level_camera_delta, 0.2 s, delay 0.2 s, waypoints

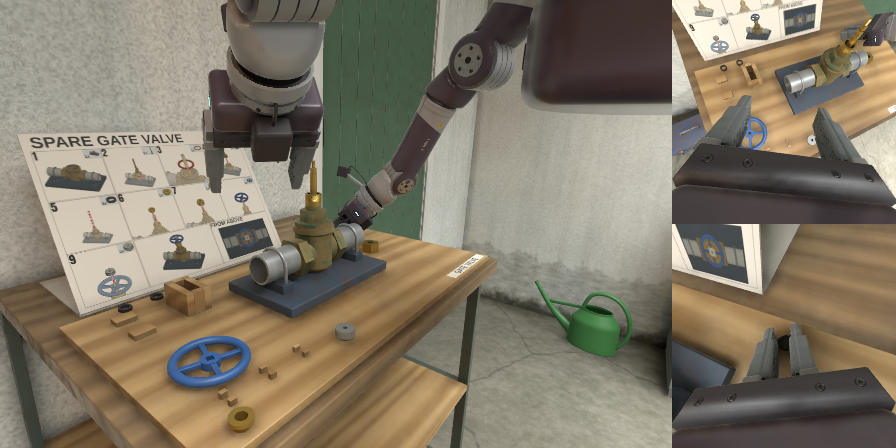R -26 267 872, -75 65 11, 15 0 99, 19. L -88 63 436, -24 71 66, 94 0 34, 78. Base. Camera 297, 0 26 96, 100 -2 0

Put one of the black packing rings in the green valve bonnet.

R498474495500500500495 L500500499 B500500500
